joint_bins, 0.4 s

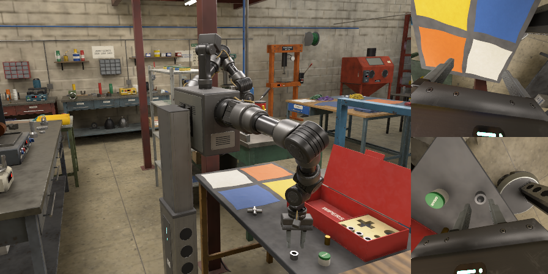R joints 65 90 -123 124 -38 -28 49, 183 -500 62, 0 0 -100, -88 48 0, 40. L joints 135 23 -146 130 -40 13 -91, 420 240 321, 0 0 -100, -100 6 0, 110. Torso joints 875. Base. Camera -575 -1353 773, 40 88 -25, 91 -42 -3

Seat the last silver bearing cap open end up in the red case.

110 109 118 110 162 127 120 92 129 128 128 129 128 127 129 255 128 128 128 128
